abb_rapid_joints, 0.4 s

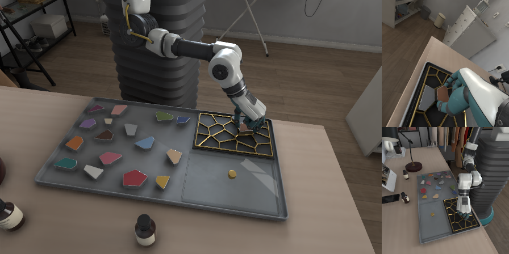R joints 3 13 91 14 -57 -1, 464 -312 35, -1 0 -100, 100 2 -1, 25, tips 14 20 124, 15 74 125, 6 45 63, -10 43 56, -22 42 51. Torso joints 429. Base. Camera 488 -883 544, -25 67 -70, 92 40 5
MoveAbsJ [2.9,13.4,91.0,13.8,-57.1,-1.2], vmax, fine, tool0;
g_MoveTo 24.6;
Set_thumb [14.5,19.6,124.3];
Set_index [14.8,73.7,125.3];
Set_middle [6.1,44.6,62.7];
Set_ring [-10.0,43.1,55.6];
Set_little [-21.8,41.9,50.7];
Set_torso [429.3];
Set_base [0.0,0.0,0.0];

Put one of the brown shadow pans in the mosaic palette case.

MoveAbsJ [2.9,13.4,90.4,13.7,-56.5,-1.3], vmax, fine, tool0;
g_MoveTo 10.7;
Set_thumb [14.5,20.6,124.3];
Set_index [14.8,72.8,125.3];
Set_middle [6.1,44.7,62.7];
Set_ring [-10.2,43.4,55.4];
Set_little [-21.0,41.0,51.3];
